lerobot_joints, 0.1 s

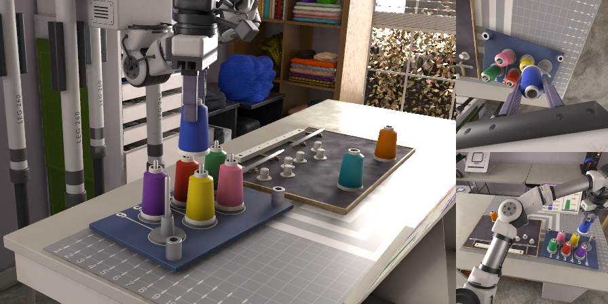R joints 4 116 88 63 67 103 84, 710 -372 221, 0 0 -100, 43 -90 0, 43. Torso joints 639. Base. Camera 1244 -1022 436, -55 77 -32, 81 59 4
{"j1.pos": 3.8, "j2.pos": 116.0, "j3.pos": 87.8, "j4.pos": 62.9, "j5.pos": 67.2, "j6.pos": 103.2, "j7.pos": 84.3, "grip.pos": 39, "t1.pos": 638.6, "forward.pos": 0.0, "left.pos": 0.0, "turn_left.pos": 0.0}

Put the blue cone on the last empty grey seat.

{"j1.pos": 12.9, "j2.pos": 114.8, "j3.pos": 90.5, "j4.pos": 53.6, "j5.pos": 69.4, "j6.pos": 103.6, "j7.pos": 85.3, "grip.pos": 30, "t1.pos": 638.6, "forward.pos": -0.3, "left.pos": 0.0, "turn_left.pos": 0.0}
